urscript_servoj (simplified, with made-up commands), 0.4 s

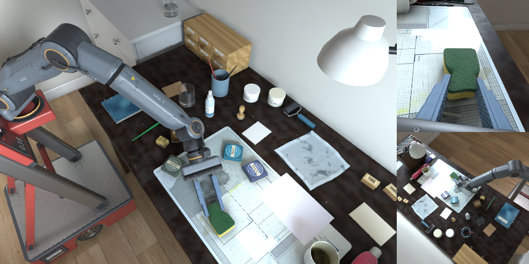R joints 52 50 82 -79 41 -65, 457 -754 27, -22 -78 -59, -96 28 -1, 44. Torso joints 460. Camera 224 -997 876, 36 50 -79, 81 -59 -1
servoj([0.9061, 0.8746, 1.4262, -1.3842, 0.7233, -1.1286])
rq_move(168)
set_torso([0.460])

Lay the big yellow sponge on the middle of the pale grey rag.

servoj([0.9648, 0.7990, 1.5621, -1.4777, 0.6730, -1.0524])
rq_move(172)
